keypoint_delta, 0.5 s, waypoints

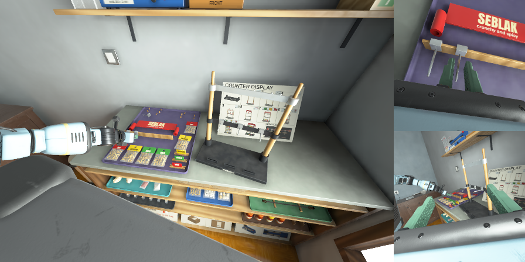R 458 291 94, -70 -18 69, 70 1 71, 101. L -356 552 567, 10 69 72, 99 1 -15, 20. Base. Head 21 42. Camera 585, 0 67 74, 100 0 0

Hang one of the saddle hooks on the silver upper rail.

R500500500 L500506507500500501500500501 B500500500
